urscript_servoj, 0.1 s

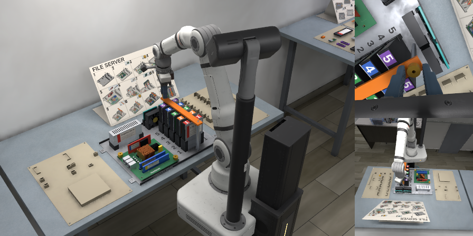R joints 15 22 102 0 56 -73, 557 -130 180, 0 0 -100, 85 -52 0, 28. Torso joints 508. Base. Camera -610 945 1208, 57 -57 -59, -71 -70 -1
servoj([0.2552, 0.3915, 1.7784, -0.0013, 0.9753, -1.2736])
rq_move(191)
set_torso([0.508])
set_base([0.000, 0.000, 0.0000])

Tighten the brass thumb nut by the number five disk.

servoj([0.2551, 0.3921, 1.7782, -0.0014, 0.9747, -1.2576])
